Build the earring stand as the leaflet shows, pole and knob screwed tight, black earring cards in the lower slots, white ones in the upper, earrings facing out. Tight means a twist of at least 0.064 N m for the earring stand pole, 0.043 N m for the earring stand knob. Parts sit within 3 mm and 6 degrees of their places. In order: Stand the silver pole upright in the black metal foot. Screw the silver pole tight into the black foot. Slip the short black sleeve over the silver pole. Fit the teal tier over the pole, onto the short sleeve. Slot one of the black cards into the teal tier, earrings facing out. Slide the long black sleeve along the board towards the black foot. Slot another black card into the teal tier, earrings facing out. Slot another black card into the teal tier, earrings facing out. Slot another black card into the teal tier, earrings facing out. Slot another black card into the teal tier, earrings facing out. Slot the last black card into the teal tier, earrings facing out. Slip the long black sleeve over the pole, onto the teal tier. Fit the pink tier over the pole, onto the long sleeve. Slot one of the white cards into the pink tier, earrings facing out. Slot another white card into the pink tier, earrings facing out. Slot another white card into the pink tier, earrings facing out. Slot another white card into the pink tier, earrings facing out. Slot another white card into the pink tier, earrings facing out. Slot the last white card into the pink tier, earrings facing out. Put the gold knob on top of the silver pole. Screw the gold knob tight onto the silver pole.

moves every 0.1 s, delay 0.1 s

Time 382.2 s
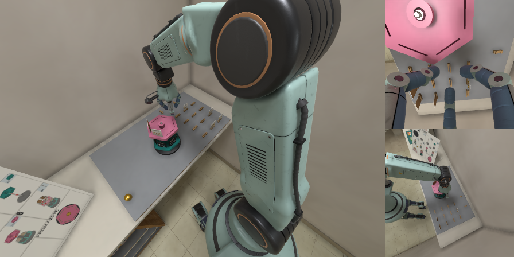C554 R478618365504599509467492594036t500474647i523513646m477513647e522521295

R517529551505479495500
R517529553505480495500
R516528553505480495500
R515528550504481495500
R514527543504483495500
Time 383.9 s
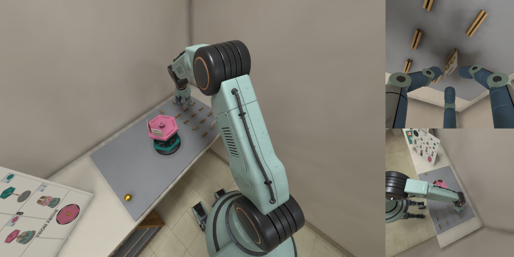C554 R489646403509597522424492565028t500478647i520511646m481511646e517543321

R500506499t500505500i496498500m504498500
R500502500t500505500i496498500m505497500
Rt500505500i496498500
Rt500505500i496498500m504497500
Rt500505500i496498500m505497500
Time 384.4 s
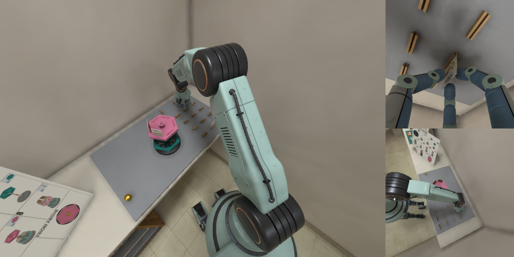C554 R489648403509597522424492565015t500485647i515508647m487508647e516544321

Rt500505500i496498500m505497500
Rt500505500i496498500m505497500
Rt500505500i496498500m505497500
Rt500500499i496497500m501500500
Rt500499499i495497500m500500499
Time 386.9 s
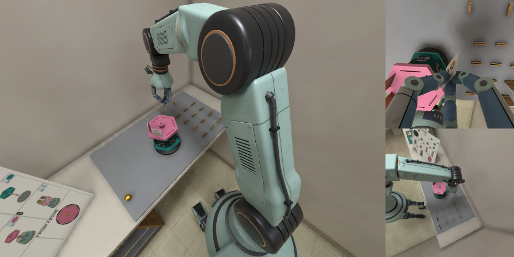C554 R465607365491600496598509520000t500491647i507504646m494504646e520524298

R485488472489543501500
R486491472488543500500
R487495475490537499500
R490500479491530498500
R494504487494519499500
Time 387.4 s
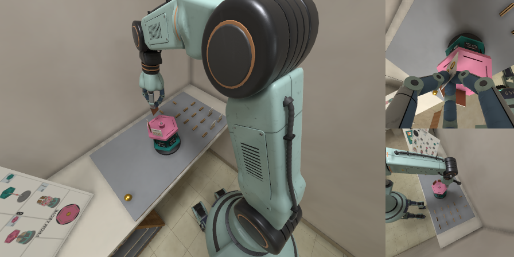C554 R458602350485598487584506446000t500491647i507504646m494504646e521520293

R498508495497508500500
R500507499499502500500m507493495
R500504500
hold
hold
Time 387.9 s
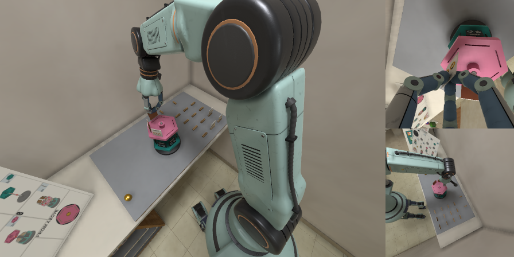C554 R457605347484597484577503436000t500491647i507504646m494504646e521521293

hold
R501504500499501502500
R501507501498501503500
R501507501
R500506500500500501500
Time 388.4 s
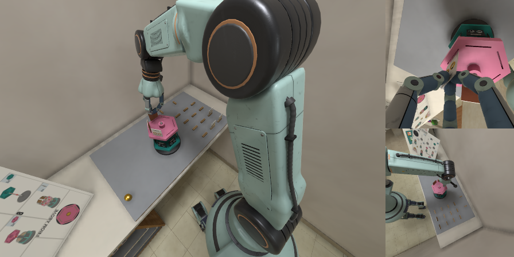C554 R457607348481597483576503435000t500491647i507504646m494504646e521521293

R499504499
hold
R500500500
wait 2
R500502500
R500504500
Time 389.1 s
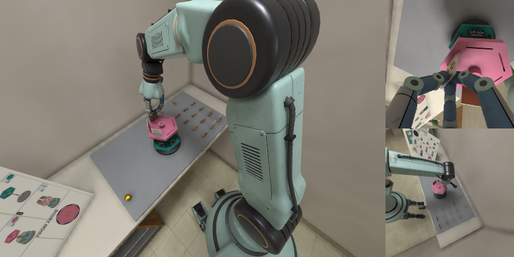C554 R457608347480597483576504435000t500491647i507504646m494504646e521521294

R499506501i493495496m506493496
R499507502499500500500
R499506501
R500505500
hold
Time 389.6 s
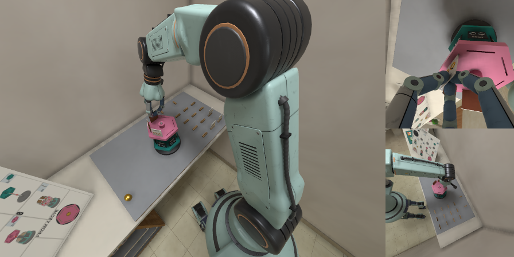C554 R456611348480596482576503435000t500491647i506504646m494504647e520522295

hold
hold
Rt500504498i497497498m503497498
R500499500t500501500i499500500m501500500
Rt500498500i502501500m498501500
R500498500t500496500i504502500m496502500
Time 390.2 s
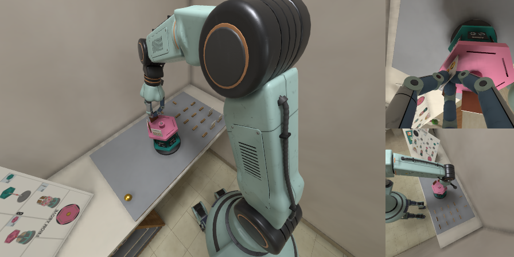C554 R456611348480596482576503435002t500490647i507505647m493505647e520522295

R501491501501498500500t500490499i509505499m490505499
R505484501502495500500t500483499i514508500m485508500
R516484503505483502500t500487499
R527490506508469504500t500493500
R534497508510461504500
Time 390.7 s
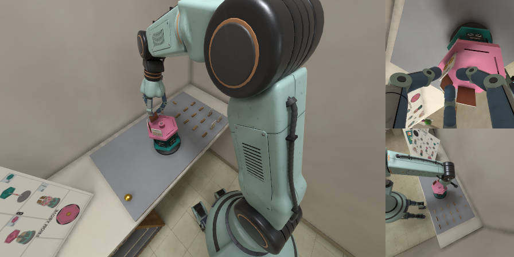C554 R461605349481597484587509451033t500474646i520512646m480512647e524519292

R537503510511457504500
R538510510511454503500i501500500
R538515509511453503500
R536520509511455502500
R536523509511455501500
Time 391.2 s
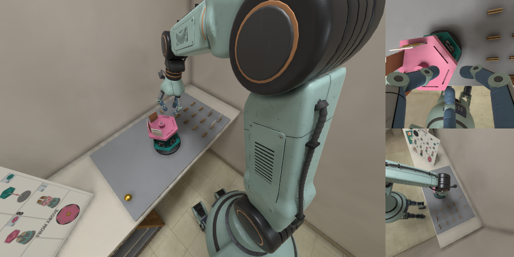C554 R481610354485598489593518533036t500474647i522513646m477513647e530517290

R538524509510453501500
R539524509510453501500
R539522508510454500500
R540520508509454499500
R540520508509454498500
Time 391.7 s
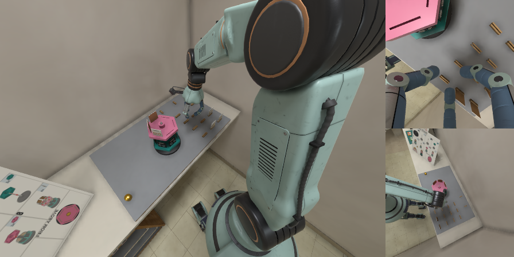C554 R503623359488599496533508594036t500474647i522513646m477513647e534516291

R540520509509453498500
R539519509508454497500
R539520508507455496500
R536521507507458496500
R531522507506464497500
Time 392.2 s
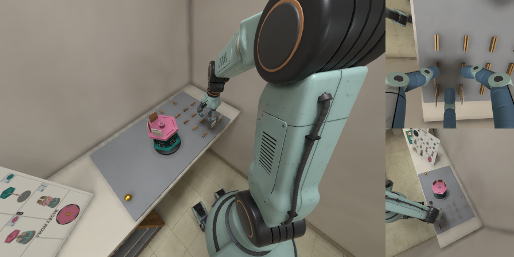C554 R525634364492600502449494586036t500474647i522513646m477513647e538518296

R520520504504477497500
R509516502502489498500
R503509500501495499500
hold
R500500500
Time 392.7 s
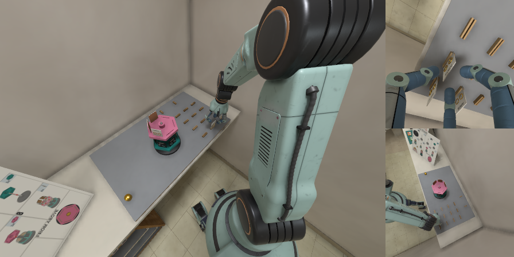C554 R532642366494600505425492565036t500474647i522513646m477513647e539520300

hold
R499501500t500505500i496498500m505497500
R499506500
R499512500t500505500i496498500
R499513501t500505500i496497500m505497500
R499511501t500505500i496497500m505497500
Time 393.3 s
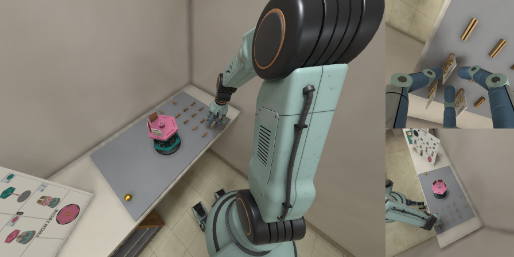C554 R532645366494600505425492566027t500479647i519511646m482510647e539521302

Rt500505500i496497500m505497500
Rt500505500i496498500m505497500
R500500499t500505500i496498500m505497500
Rt500505500i496498500m505497500
R500500500t500505500i496498500m505497500
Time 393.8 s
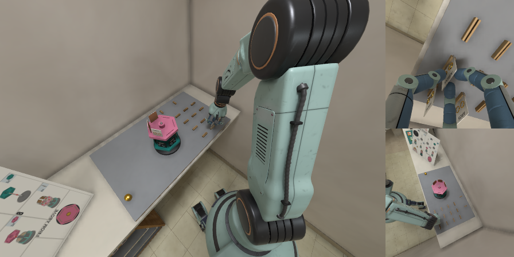C554 R532648366494600505425492566012t500487647i513508647m489507647e539522303

Rt500505500i495497500m505497499
Rt500505500i495497500m506497499
Rt500500499i495497500m502499499
Rt500499499i495497499
Rt500504498i497498498m503497498
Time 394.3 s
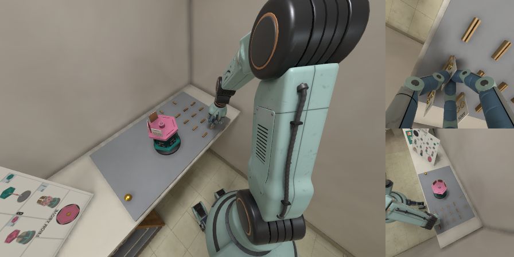C554 R532648366494600505425492566003t500490647i508505648m493505647e539522303

Rt500509497i495496496m507495496
R500499500t500511496i493495495m510494494
R500494500t500509496
R499488500m509493494
R493480496
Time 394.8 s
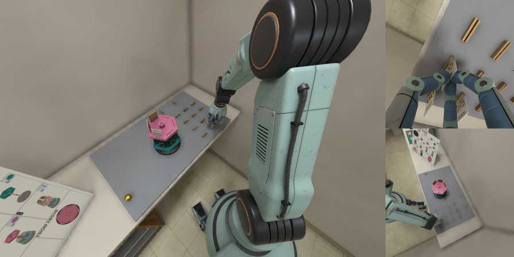C554 R532646366494600505425492566000t500492647i507505647m494505647e539521301

R485474491499500499500
R475469485498500499500
R465466479498500499500
R459465476498500498500i493494495m508492495
R457465475498500498500
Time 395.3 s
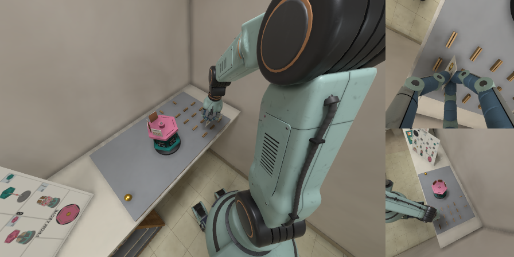C554 R519630358496600504425495566000t500492647i507505647m494505647e537514287

R458466475498500499500
R460467475498500499500
R460467472497500499500
R460467470497499499500
R459472471497499498500
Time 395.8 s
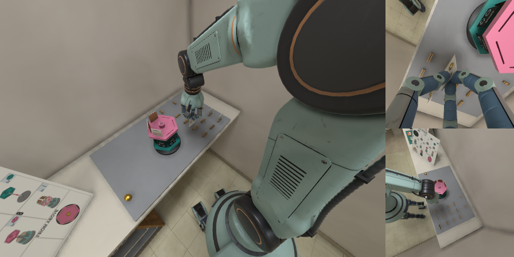C554 R497611344500600501425499566000t500492647i507505646m494504647e537511275

R457477473
R459485478498500499500
R466493484498500499500
R479502491
R491507497m507491495
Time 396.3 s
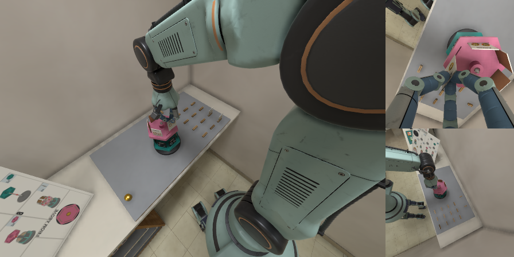C554 R477602332504600499424504565000t500492647i507505646m494504647e534511276

R498506499499500501500
R499504499
hold
hold
Ri494494496m508491494
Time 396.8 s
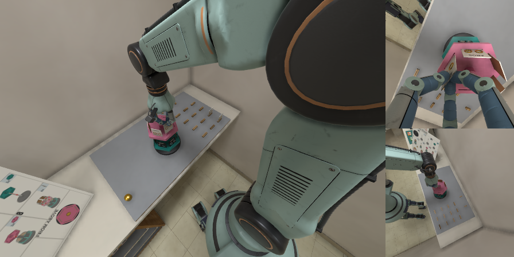C554 R476605331503600498424504565000t500491647i507504646m494504647e533512276

hold
R500501500
R500504501500500499500
R499506501501499498500
R499507501501499498500
R500506500
hold
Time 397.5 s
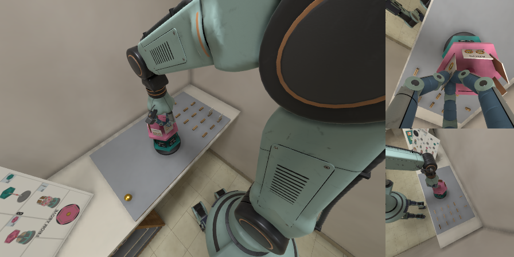C554 R476607331505600499424505565000t500491647i507504646m494504647e531512277

hold
hold
hold
R500500500500500501500i495495497m507491494
hold
hold
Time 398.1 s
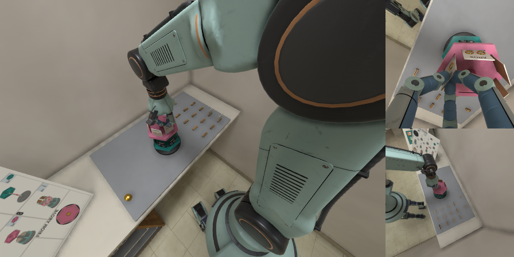C554 R476608331504600499424504565000t500491647i507504647m494504647e532512277

R500500499
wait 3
R500502500
R500505500
R501507500
R501507500
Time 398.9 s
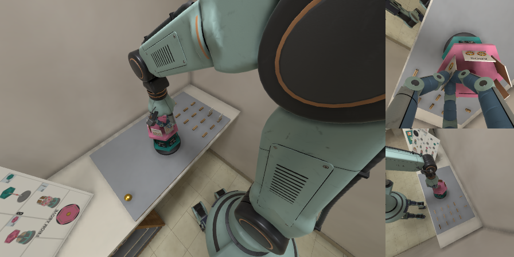C554 R476609331504600499424504565000t500491647i507504647m494504647e531512277

R501505500
R501503500
hold
R500501500
hold
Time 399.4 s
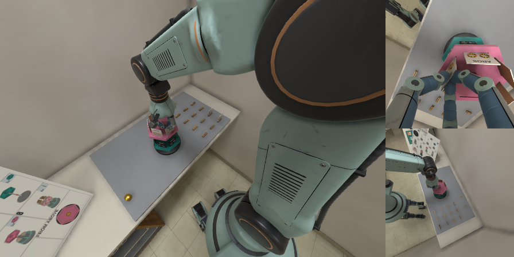C554 R476611331504600499424504565000t500491647i507504647m494504647e531512278

hold
hold
Rt500504498i498497498m503496497
R500499500t500501500i499500500m501500500
Rt500498500i502501500m498501500
Rt500496500i504502500m496502500
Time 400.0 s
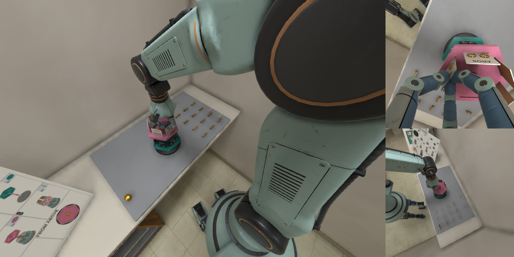C554 R476611331504600499424504565002t500490648i508505647m494505647e531512278

Rt500490499i509505499m489505499
Rt500482499i516509500m482509500
Rt500487499i512507500m486507500
hold
Rt500499500m498501500
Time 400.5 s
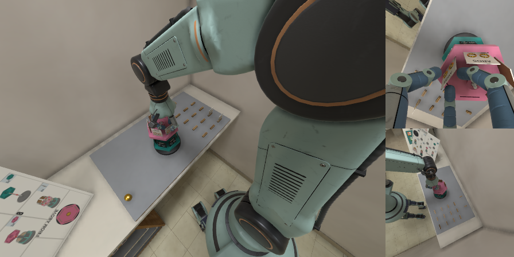C554 R476611331504600499424504565034t500474646i521513646m479512647e531512278

hold
hold
hold
R500495500
R501487502
R508487510
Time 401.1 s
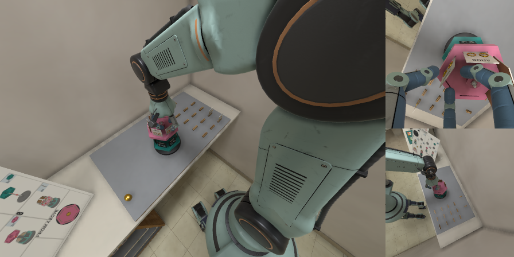C554 R476608331504600499424504565036t500474646i523513646m478513647e532512277

R519494523501500501500
R528503535501500502500
R534509542501501502500
R538515545502501501500
R539519543502500501500
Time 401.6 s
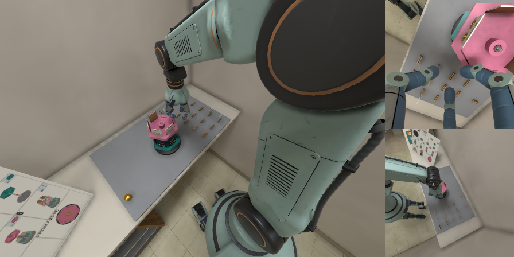C554 R491610350501600500424501565036t500474646i523513646m478513647e533513282

R541522542502500502500
R540524541
R540525541502500501500
R539526541503500501500
R539528541503501502500
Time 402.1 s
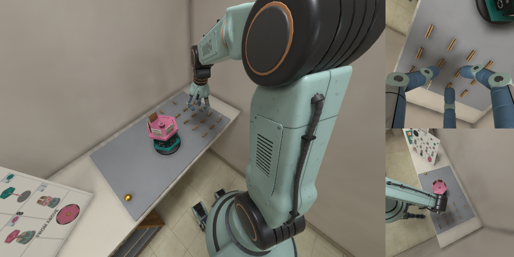C554 R513623373497600502424496565036t500474646i523513646m478513647e534519298

R538529541
R534529538502500501500
R529530532502500501500
R521527523
R511521512
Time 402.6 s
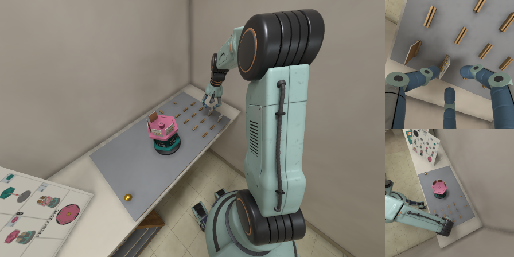C554 R529639391494600504425493566036t500474646i523513646m478513647e538530315

R504513505501500500500
hold
R500501500
hold
hold
R499507500t500505500i496497500m504498500
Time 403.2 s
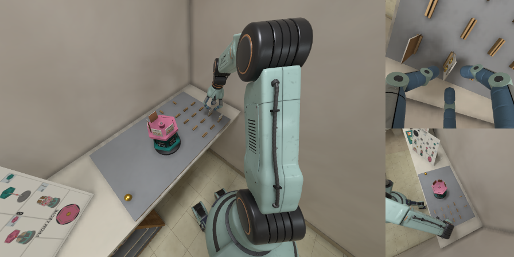C554 R530642393494600505425492566036t500474646i523513646m478513647e539532317

R498513500
R498513500t500505500m504498500
R499510500t500505500i496498500m504498500
R500506500t500505500i496498500m504498500
Rt500505500i496498500m504497500
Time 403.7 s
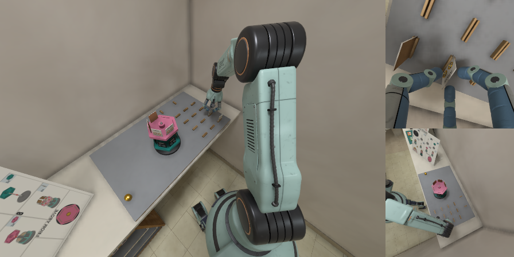C554 R530648393494600504425493566025t500481647i518510647m482510647e538534319

Rt500505500i496498500m504497500
Rt500505500i496498500m504497500
Rt500505500i496498500m505498500
Rt500505500i496497500m505498500
Rt500505500i495497500m505498500
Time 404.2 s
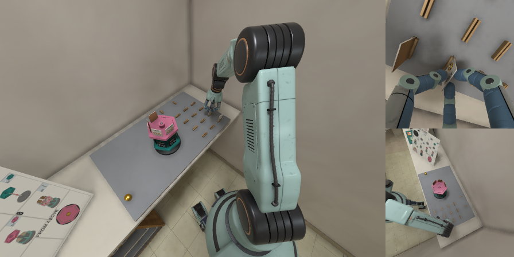C554 R530648393494600505425492566011t500488647i513507647m488507647e538534319

Rt500505500i495497500m505497500
Rt500501500i495497500m505497500
Rt500499499i500500499m505496499
Rt500504498i496497497m504497497
R500500500t500509496i493495495m507495495
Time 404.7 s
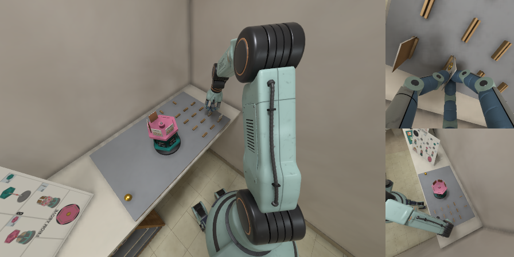C554 R530648393494600505425492566003t500489647i509505647m494505648e538534319

R500495500i491495495m507495494
R499487499500499500500
R491479494501491499500m507494495
R481474487501482498500i493495496
R469470479501471498500
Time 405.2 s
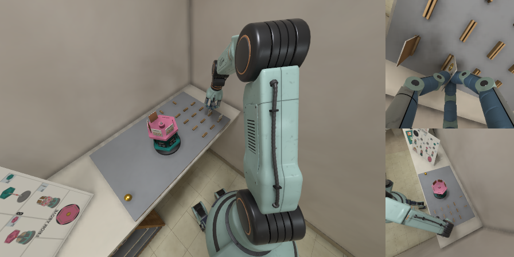C554 R527641391494600505419493558000t500492647i507505646m494505646e537530314

R460469474501461497500
R455468471501457496500
R454469470501456496500
R455470471501456497500
R456471471500456497500
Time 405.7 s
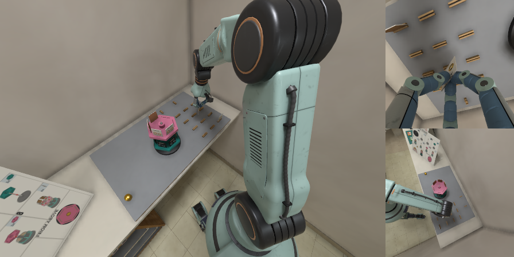C554 R505624376497600505401498487000t500492647i507505646m494505646e531520298

R455471470500456497500
R454472470499456497500
R454472470499455497500m506495496
R455473471499456497500
R461479475499463498500
